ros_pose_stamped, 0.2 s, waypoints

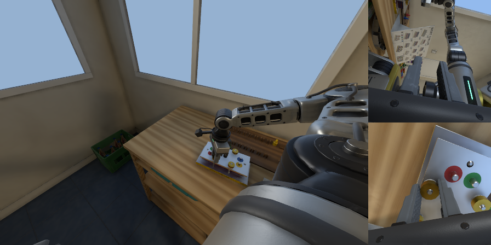R 278 -400 865, 0 0 -100, 78 -63 0, 27. L 302 102 1001, -32 -95 0, -1 0 100, 25. Base. Camera 106 -58 1319, 60 -54 -59, -67 -75 0
right_pose: {position: {x: 0.2782, y: -0.3997, z: 0.8648}, orientation: {x: -0.902, y: -0.432, z: -0.002, w: 0.000}}
right_gripper: {position: 0.0267}
left_pose: {position: {x: 0.3025, y: 0.1022, z: 1.0008}, orientation: {x: 0.697, y: -0.116, z: -0.111, w: 0.699}}
left_gripper: {position: 0.0247}
base: {forward: 0.0000, left: 0.0000, turn_left: 0.000}

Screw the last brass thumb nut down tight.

right_pose: {position: {x: 0.2763, y: -0.4020, z: 0.8648}, orientation: {x: -0.981, y: -0.193, z: 0.004, w: 0.002}}
right_gripper: {position: 0.0000}
left_pose: {position: {x: 0.3019, y: 0.1018, z: 1.0012}, orientation: {x: 0.696, y: -0.115, z: -0.111, w: 0.700}}
base: {forward: -0.0002, left: 0.0000, turn_left: 0.000}
